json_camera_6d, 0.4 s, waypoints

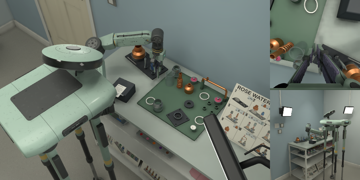R 140 -132 1857, 7 67 74, -90 -28 33, 11. Base. Camera 1442, -7 -66 -75
{"arm": {"position": [0.140, -0.132, 1.857], "rotation": [-0.430, 0.690, -0.582, -0.900, -0.280, 0.333], "gripper": 0.011}, "base": [0.000, 0.000, 0.000]}

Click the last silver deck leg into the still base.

{"arm": {"position": [0.115, -0.173, 1.914], "rotation": [-0.430, 0.693, -0.579, -0.901, -0.283, 0.330], "gripper": 0.000}, "base": [0.000, 0.000, 0.000]}
